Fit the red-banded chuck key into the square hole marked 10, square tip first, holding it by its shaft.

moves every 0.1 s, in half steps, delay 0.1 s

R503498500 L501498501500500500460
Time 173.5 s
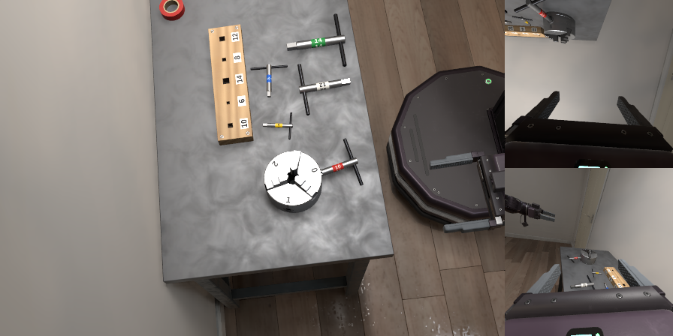C569 R523757455474516405408465519110e572683557 L553762333401507489510496401110e648691320

L499502504501500499460
L493510513503498494460
R501500501 L484518527506498486500
L474526542511496477460
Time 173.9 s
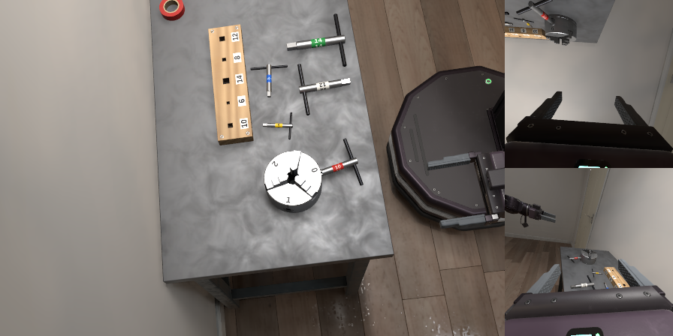C569 R523757455474516405408465519110e572683557 L551764336401513489511498401086e647691320

L466532551514496475460
L463536556514496472473
L463538556516494470500
L465540555516494470500
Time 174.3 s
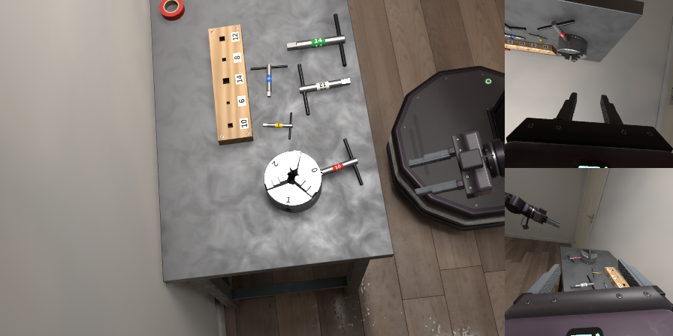C569 R523757455474516405408465519110e572683557 L542772347407534487516507401044e645696321

L466542551516496470500
L466544551516496470500
L466548548516496470500
L466552542516496470500
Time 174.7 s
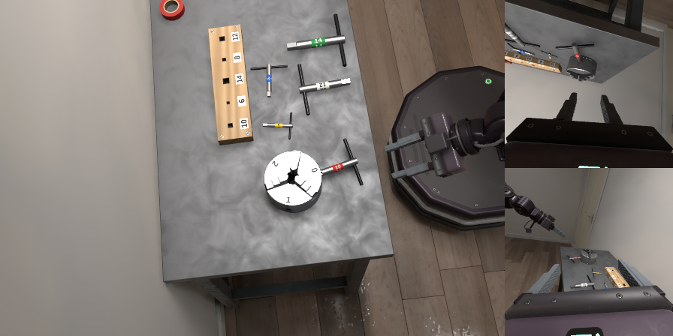C569 R523757455474516405408465519110e572683557 L533784360419557490523515404044e641705325

L467556538516494470500
L466558534516494470500
L467556527514496475500
L470552518511498477500
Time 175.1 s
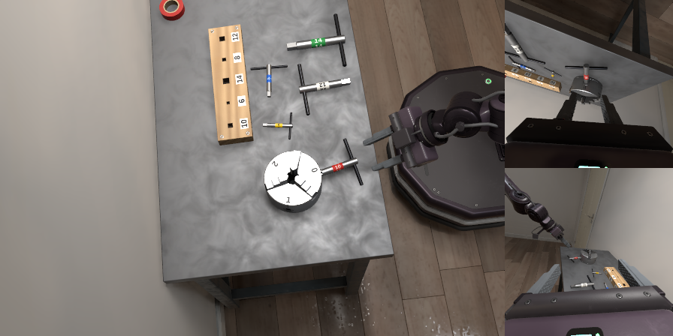C569 R523757455474516405408465519110e572683557 L525795366431572493530520406044e634715331

L477540511507498484500
L483526503
L493514501
hold
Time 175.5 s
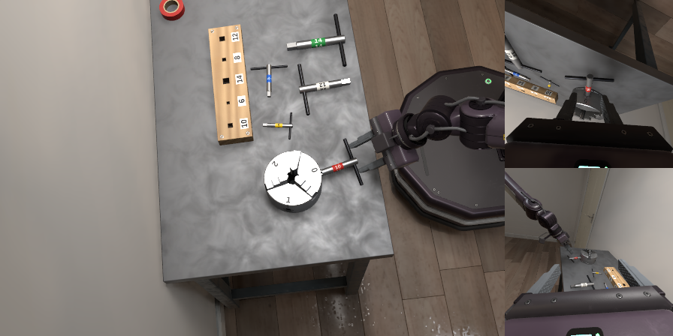C569 R523757455474516405408465519110e572683557 L521802367436577495532520407044e629719335

hold
hold
hold
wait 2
L503498497
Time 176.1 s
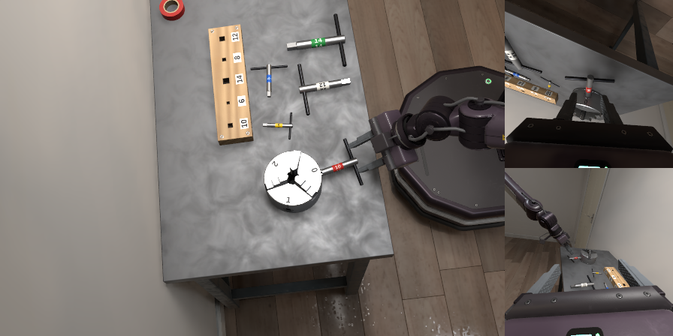C569 R523757455474516405408465519110e572683557 L521802367436577495532520407044e629719335

hold
hold
L500500500
L493510499
L484520499
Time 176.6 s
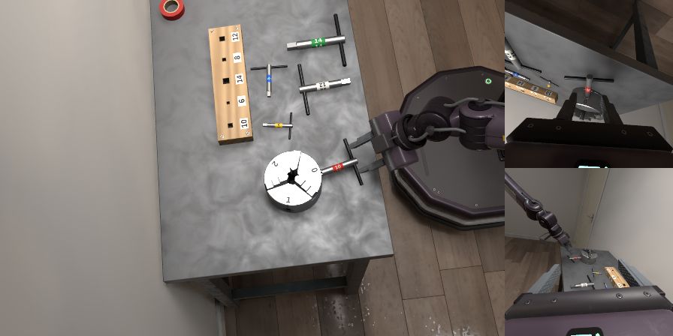C569 R523757455474516405408465519110e572683557 L520803367436577495532520407044e629720335

L473532499
L465540498503500500500
L466540500
L473534499
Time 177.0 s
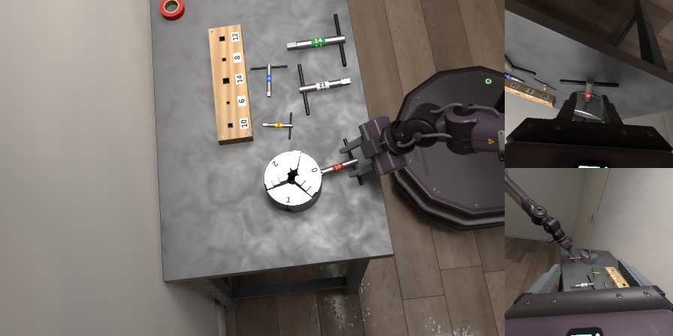C569 R523757455474516405408465519110e572683557 L513811366436577496532521408044e622724340

L484522499
L493512499
hold
hold
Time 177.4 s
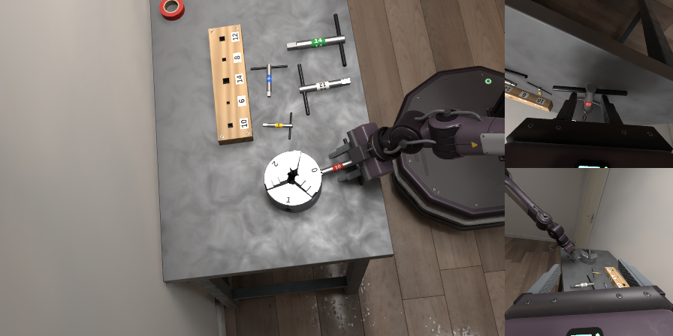C569 R523757455474516405408465519110e572683557 L511815366436577496532521408044e619726342

L500498500500500500460
L500498500500500500460
L500498500500500500460
hold
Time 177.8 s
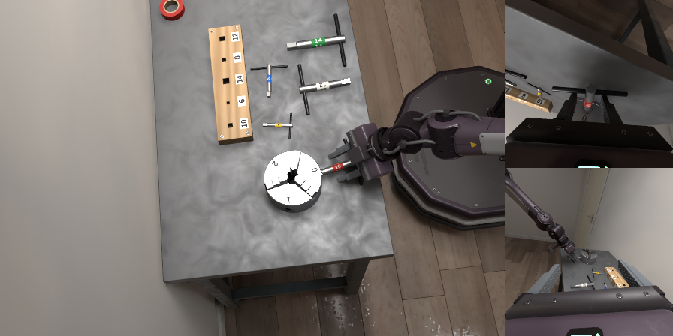C569 R523757455474516405408465519110e572683557 L510815366436577496532521408044e619726343

hold
hold
hold
L503500500500500500461
hold
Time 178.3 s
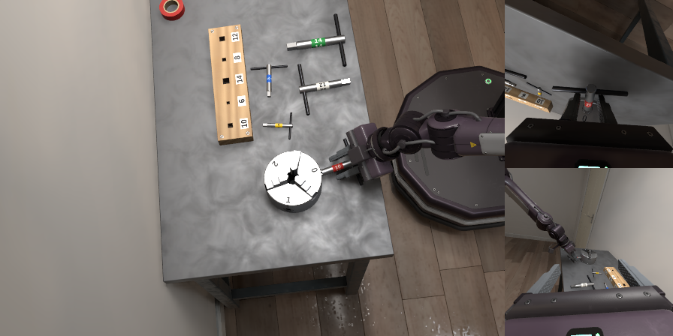C569 R523757455474516405408465519110e572683557 L510815366436577496532521408017e619726343

hold
hold
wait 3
L511498503
L523498506500500497500
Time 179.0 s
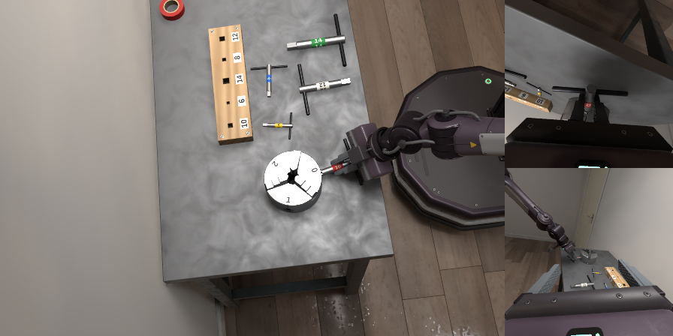C569 R523757455474516405408465519110e572683557 L511815367437577496532521408014e619726342

L537498511e523498500
L541494513503500497500
L531476511508492500500
L520458509516484501500
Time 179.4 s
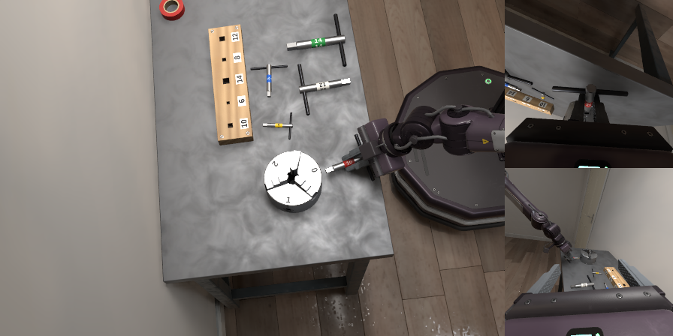C569 R524757455474515405408465519110e572683557 L518813369438578496534523409014e625724341

L507450510523480503500
L499450510525476503500
L491454511525474503500
L484456513527474504500
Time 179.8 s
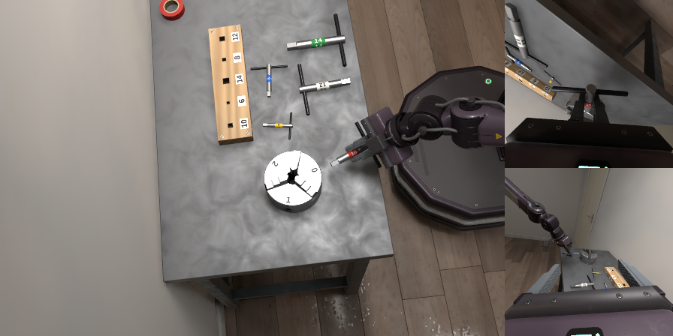C569 R523757455474516405408465519110e572683557 L518802372436577500550542424014e630723341

L480460514528474503500
L477464514528472503500
L473468513527472504500e500520537
L472470514525474503500
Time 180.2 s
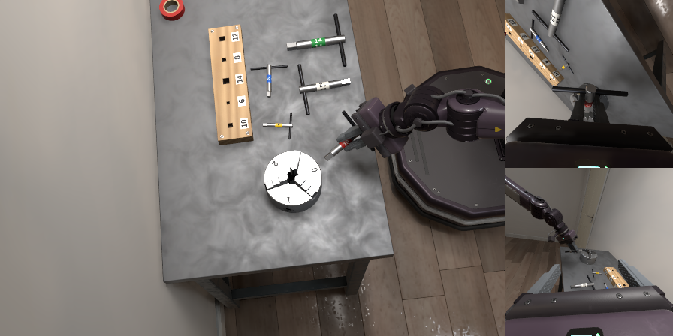C569 R523757455474516405408465519110e572683557 L512795374434575502561556444014e631726347

L470474513527474501500
L469476511528474503500
L469480511527474504500
L469480511527474504500
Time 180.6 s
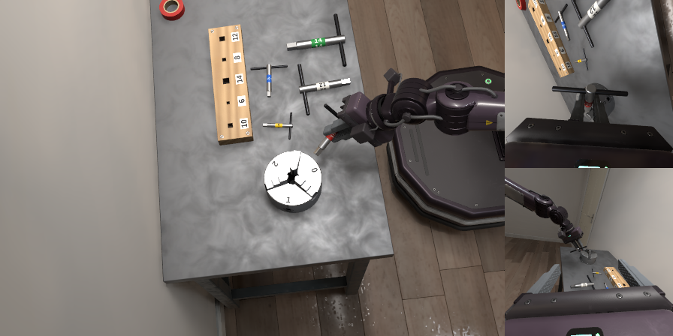C569 R523757455474516405408465519110e572683557 L504790378431573504569567473014e629730355

L469482511527474504500
L467484513525474503500
L467484513527474501500
L469486511528474503500
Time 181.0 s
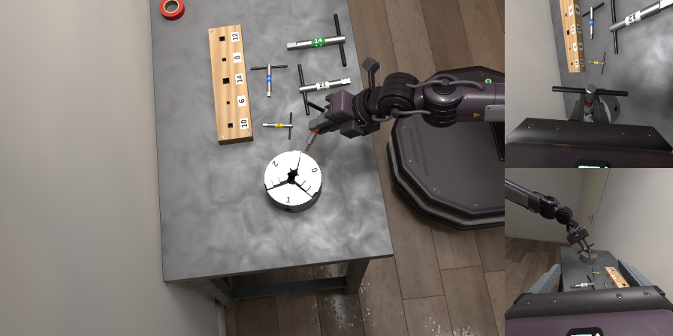C569 R523757455474516405408465519110e572683557 L497787380429570505571571502014e625734363

L467488510527474504500
L466490511527474504500
L467490510527474504500e472508548
L467492510525474503500e470506549
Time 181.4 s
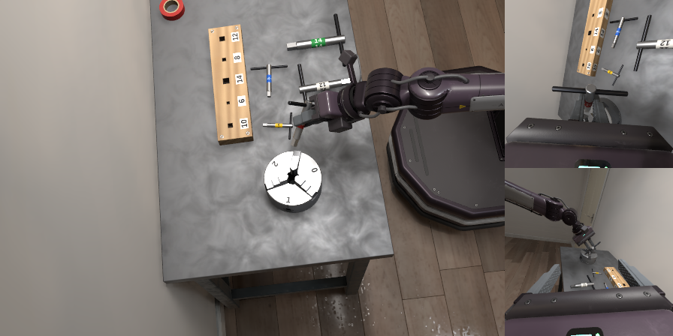C569 R523757455474516405408465519110e572683557 L489785382426567505566570527014e620736373

L467494510527474501500
L465492510528474503500
L466494508527474504500
L467496510527474504500
